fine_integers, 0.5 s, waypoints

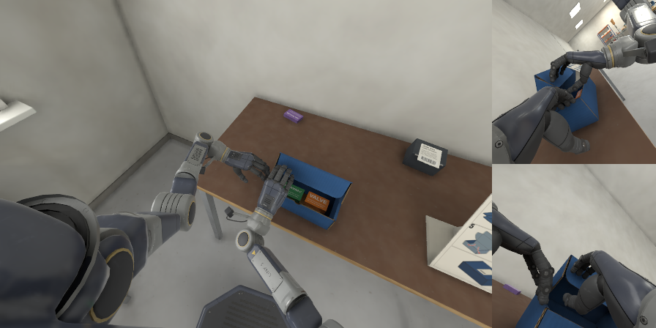R 515 33 916, 94 -21 -27, 26 -6 96, 45, tips 15 19 124, 21 77 125, 5 79 124, -13 80 122, -28 74 110. L 521 116 846, -2 -57 -82, 5 82 -57, 81, tips 15 1 124, 22 -94 125, 4 -96 125, -13 -95 121, -28 -96 107. Base. Camera 102 24 1480, 59 18 -78, 30 -96 0
51493,3270,91607,15241,12141,9332,4470,1472,1853,12359,2132,7701,12457,476,7945,12417,-1306,8031,12219,-2802,7401,10999,52080,11646,84615,-920,-29906,9342,8052,1536,78,12428,2217,-9398,12539,436,-9550,12523,-1261,-9494,12130,-2785,-9561,10674,0,0,0

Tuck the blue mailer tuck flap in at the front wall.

43623,5023,94607,17596,13730,7629,5146,1472,1453,12459,2041,8107,12545,409,7995,12509,-1238,8131,12110,-2702,8201,10899,51843,11534,83263,-859,-29995,8630,6625,1524,131,12400,2217,-8898,12639,426,-7741,12424,-1268,-9454,12163,-2825,-9556,10685,-42,25,1
